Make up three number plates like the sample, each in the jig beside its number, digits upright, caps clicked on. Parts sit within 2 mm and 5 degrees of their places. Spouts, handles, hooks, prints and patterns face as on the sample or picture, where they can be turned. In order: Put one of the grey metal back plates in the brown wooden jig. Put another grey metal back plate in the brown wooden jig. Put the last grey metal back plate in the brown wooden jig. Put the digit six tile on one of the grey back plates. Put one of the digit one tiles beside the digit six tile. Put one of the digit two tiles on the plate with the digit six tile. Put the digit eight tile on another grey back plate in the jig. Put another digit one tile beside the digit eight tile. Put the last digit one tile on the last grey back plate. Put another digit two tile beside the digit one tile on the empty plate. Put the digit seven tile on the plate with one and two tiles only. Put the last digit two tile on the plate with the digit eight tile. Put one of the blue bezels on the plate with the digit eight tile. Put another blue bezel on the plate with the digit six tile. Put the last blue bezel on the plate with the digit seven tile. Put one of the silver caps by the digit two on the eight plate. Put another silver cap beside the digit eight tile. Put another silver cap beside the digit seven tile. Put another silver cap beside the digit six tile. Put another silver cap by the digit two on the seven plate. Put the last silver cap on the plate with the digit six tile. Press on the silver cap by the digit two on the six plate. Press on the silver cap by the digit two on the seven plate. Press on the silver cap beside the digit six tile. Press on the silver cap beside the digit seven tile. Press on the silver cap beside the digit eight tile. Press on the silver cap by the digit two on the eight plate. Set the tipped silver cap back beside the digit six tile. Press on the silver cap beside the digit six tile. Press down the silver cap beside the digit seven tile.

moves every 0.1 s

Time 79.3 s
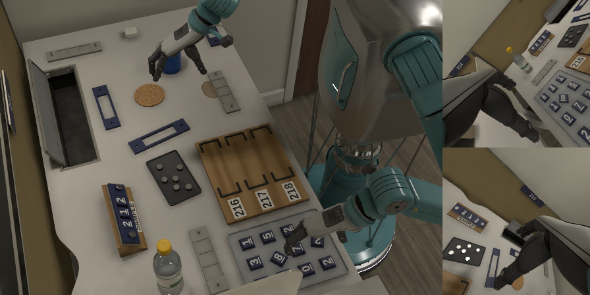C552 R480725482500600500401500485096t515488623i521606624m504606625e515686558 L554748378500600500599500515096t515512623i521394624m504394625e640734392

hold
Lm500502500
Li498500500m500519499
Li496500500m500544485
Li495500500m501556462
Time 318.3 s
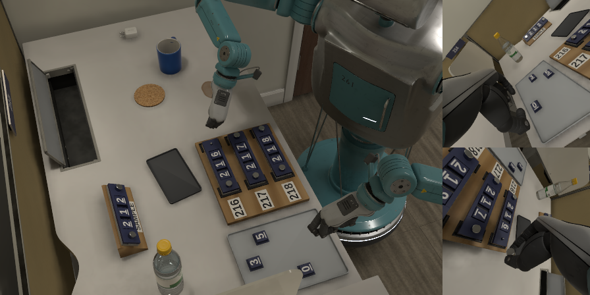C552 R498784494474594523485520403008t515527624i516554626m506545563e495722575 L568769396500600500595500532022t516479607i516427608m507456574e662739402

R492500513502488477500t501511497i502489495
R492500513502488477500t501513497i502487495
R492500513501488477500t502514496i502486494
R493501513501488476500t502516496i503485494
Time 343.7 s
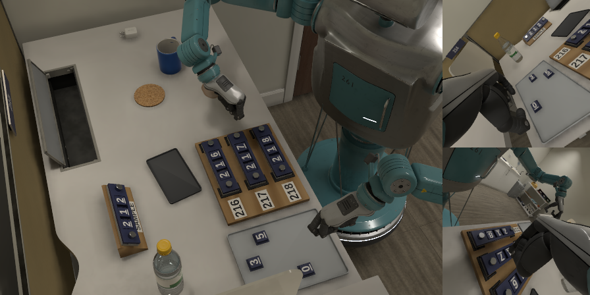C552 R516777492513599489574483435000t521544580i517548624m507544575e496730581 L568769396500600500595500532022t516479607i516427608m507456574e661739402

hold
R500500500i500501500
Rt500500508i499509503m499500504
Rt498492529i499528505m499501520
Rt496467543i500544503m498522542
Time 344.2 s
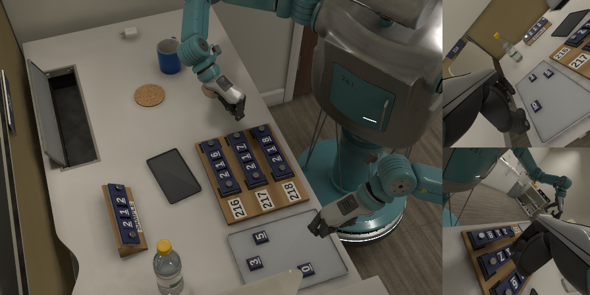C552 R516777492513598489574483435000t521544590i516558627m506543581e496730581 L568769396500600500595500532022t516479607i516427608m507456574e661739402

Rt495449535i503542499m498555545
Rt497454516i505533495m499554529
Rt498471501m500538510
Rt499487497m500520500
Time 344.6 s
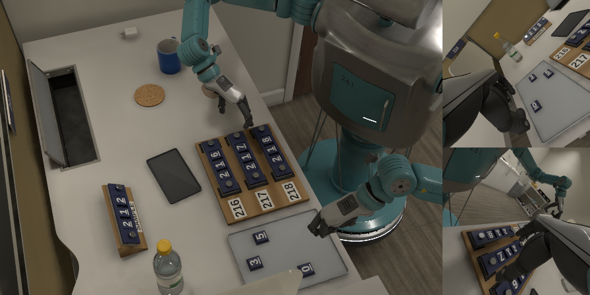C552 R515777492513598489574483435084t516497625i520599626m504593626e496730581 L568769396500600500595500532022t516479607i516427608m507456574e661739402

hold
hold
hold
Rt500499500
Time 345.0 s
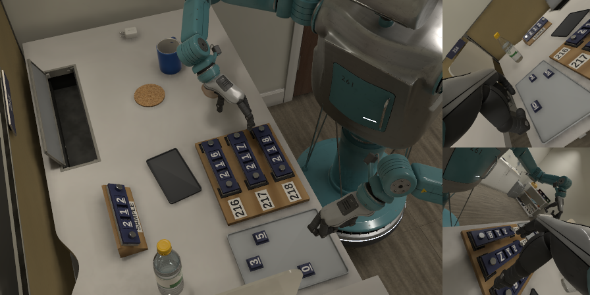C552 R515777492513598489574483435096t515488623i521604625m504606625e496730581 L568769396500600500595500532022t516479607i516427608m507456574e661739402

hold
hold
hold
hold
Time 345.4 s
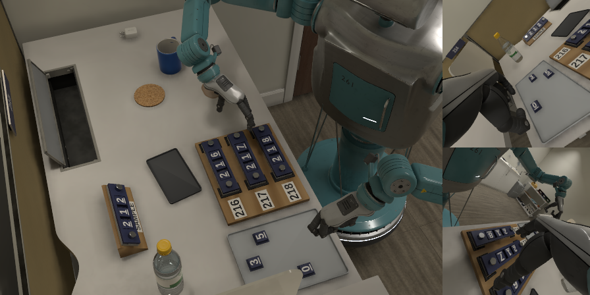C552 R515777492513598489574483435096t515487623i521604625m504606625e496730581 L568769396500600500595500532022t516479607i516427608m507456574e661739402

hold
hold
hold
hold
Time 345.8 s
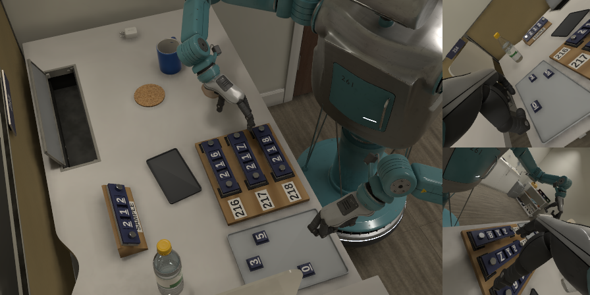C552 R515777492513598489574483435096t515487623i521604625m504606625e496730581 L568769396500600500595500532022t516479607i516427608m507456574e661739402

done
